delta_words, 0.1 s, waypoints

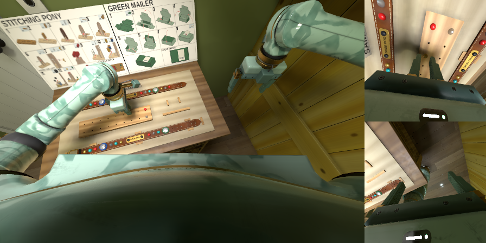R 242 370 298, 0 100 -1, 100 0 -1, 110. L -252 498 279, 0 100 0, 27 0 -96, 22. Base. Camera 1398, 0 92 40, 100 0 0

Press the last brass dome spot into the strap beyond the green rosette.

R right 0 tipaway 1 L right 1 down 17 near 1 tipaway 0 B500500500
